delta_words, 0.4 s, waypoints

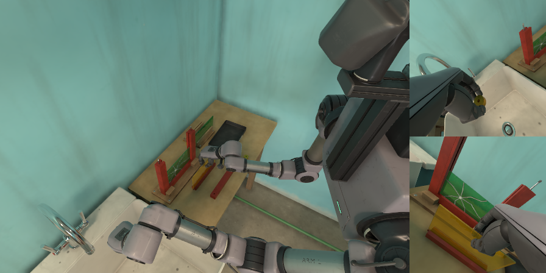R 14 946 733, -13 99 7, -86 -14 50, 4, tips 15 38 124, 21 57 126, 5 57 125, -12 43 56, -28 40 51. L -209 745 270, 0 100 0, 80 0 -60, 19, tips 15 -32 124, 22 -66 125, 5 -66 125, -12 -43 56, -28 -40 51. Base. Camera 1828, 1 71 70, 100 -1 0

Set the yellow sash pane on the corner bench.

R right 0 open 16t500491500i501508499m500507500r500498509l500498507 L right 0 close 15t503476491i499512496m500512495r500500500l500500500 B500500500
